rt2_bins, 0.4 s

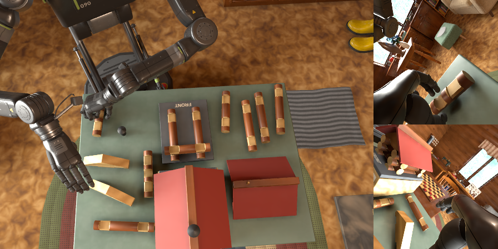R 575 -261 953, 34 -2 -94, 94 11 33, 96, tips 15 -12 123, 21 106 124, 4 106 125, -13 107 122, -28 104 102. L 362 -167 806, 22 -24 -95, 48 87 -11, 42, tips 15 -19 124, 23 -76 125, 7 -75 126, -10 -40 66, -21 -39 60. Base. Camera 890 -84 1850, -32 17 -93, 46 89 0

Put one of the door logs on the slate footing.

0 128 128 128 128 128 128 0 128 128 128 128 128 128 128 128 128 128 128 128 128 128 128 129 127 124 128 128 128 143 128 128 128 128 128 128 128 128 128 128 128 128 128 128 128 128 128 128
